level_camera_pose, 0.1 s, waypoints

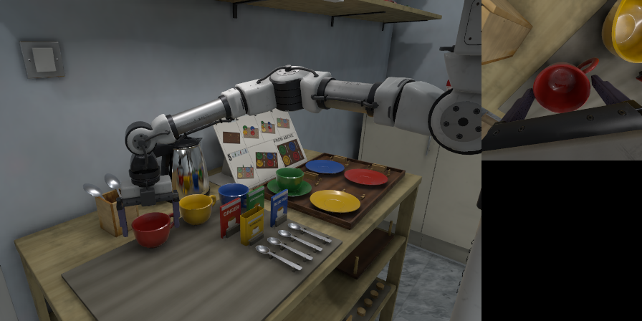R -223 405 660, 0 100 -1, 95 0 32, 110. Base. Camera 461, 0 34 94, 100 1 0
R444601415500600499595500532110 B500500500

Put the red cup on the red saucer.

R444603415500600500594500533110
